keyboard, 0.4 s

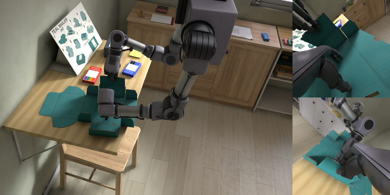R -70 1017 1297, -4 99 14, -8 14 -99, 1, tips 15 35 125, 21 50 125, 5 52 125, -12 42 56, -28 40 51. L -92 1137 1174, -8 100 1, -2 1 -100, 80, tips 14 1 125, 25 -96 125, 5 -92 125, -11 -41 64, -27 -38 58. Base. Camera 2133, 6 66 75, 100 -10 0

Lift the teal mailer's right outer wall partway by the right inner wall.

R> z5 thumb 0 -4 0 index 0 6 0 middle 0 5 0 L> x2
